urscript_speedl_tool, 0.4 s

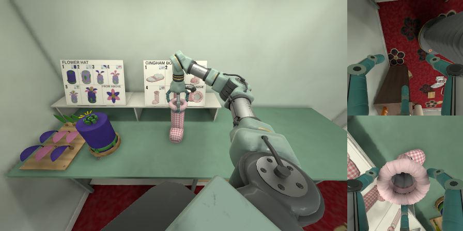R 24 394 579, 0 100 1, -86 0 -51, 110, tips 0 -68 147, 53 28 147, -53 29 147. L -481 340 -67, 0 100 0, 91 0 42, 100, tips 0 58 147, 50 -29 147, -50 -29 146. Base. Head -40 40. Camera 631, 0 65 76, 100 0 0

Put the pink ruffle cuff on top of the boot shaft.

speedl(in_tool([0.002, 0.003, 0.033, 0.00, 0.00, 0.00]), a=5) # right
rq_move(86) # right
set_thumb([0.000, 0.000, 0.000]) # right
set_index([0.000, 0.000, 0.000]) # right
set_middle([0.000, 0.000, 0.000]) # right
speedl(in_tool([0.000, 0.000, 0.000, 0.00, 0.00, 0.00]), a=5) # left
rq_move(76) # left
set_thumb([0.000, 0.000, 0.000]) # left
set_index([0.000, 0.000, 0.000]) # left
set_middle([0.000, 0.000, 0.000]) # left
set_base([0.000, 0.000, 0.000])
set_head([0.00, 0.00])
